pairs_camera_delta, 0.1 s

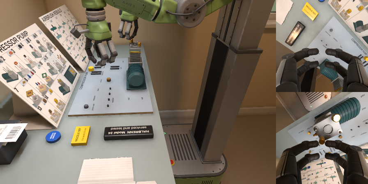R -50 -270 911, -11 80 59, -39 51 -77, 14, tips 19 -15 130, 18 15 131, -18 15 131, -18 -14 130. L -130 -103 652, 0 84 55, -69 -40 61, 15, tips 19 15 131, 18 -16 131, -18 -15 130, -18 15 130. Base. Camera 1278, 0 -84 -55

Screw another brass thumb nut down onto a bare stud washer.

R: position x=-1 y=+5 z=-7 rotation rx=-0.1 ry=-23.8 rz=-15.7 thumb thumb_x=+0 thumb_y=+0 thumb_z=+0 index index_x=+0 index_y=+0 index_z=+0 middle middle_x=+0 middle_y=+0 middle_z=+0 ring ring_x=+0 ring_y=+0 ring_z=+0 | L: position x=+0 y=+0 z=+0 thumb thumb_x=+0 thumb_y=+0 thumb_z=+0 index index_x=+0 index_y=+0 index_z=+0 middle middle_x=+0 middle_y=+1 middle_z=+0 ring ring_x=+0 ring_y=+0 ring_z=+0
